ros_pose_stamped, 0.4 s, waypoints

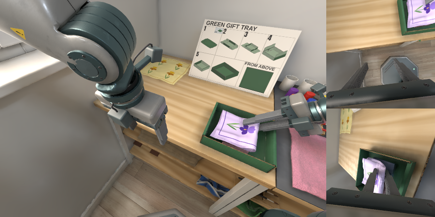R 387 -383 43, 42 52 -75, -43 -61 -66, 26. L 359 -12 132, 18 -15 -97, -63 -78 0, 90. Base. Head -10 45. Camera 132 -16 446, 70 -12 -71, -17 -98 0
right_pose: {position: {x: 0.3865, y: -0.3829, z: 0.0432}, orientation: {x: -0.888, y: 0.290, z: -0.128, w: 0.332}}
right_gripper: {position: 0.0263}
left_pose: {position: {x: 0.3593, y: -0.0121, z: 0.1316}, orientation: {x: 0.936, y: -0.330, z: 0.113, w: 0.042}}
left_gripper: {position: 0.0895}
base: {forward: 0.0000, left: 0.0000, turn_left: 0.000}
head: {pan: -0.174, tilt: 0.784}

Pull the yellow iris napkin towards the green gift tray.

right_pose: {position: {x: 0.3865, y: -0.3829, z: 0.0512}, orientation: {x: -0.890, y: 0.291, z: -0.126, w: 0.329}}
left_pose: {position: {x: 0.3598, y: -0.0122, z: 0.1308}, orientation: {x: 0.937, y: -0.330, z: 0.105, w: 0.040}}
base: {forward: 0.0000, left: 0.0002, turn_left: 0.001}
